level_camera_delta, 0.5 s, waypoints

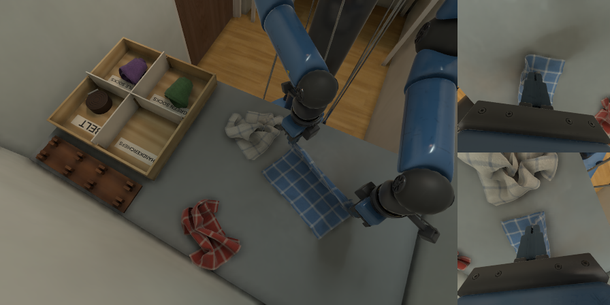R 162 608 288, 1 100 0, 83 -1 55, 2. L 301 608 81, 0 100 0, -83 0 -55, 2. Base. Camera 731, -4 93 37, 100 4 0

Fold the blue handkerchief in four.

R476527479500498501502 L481526482500498500498 B500500500
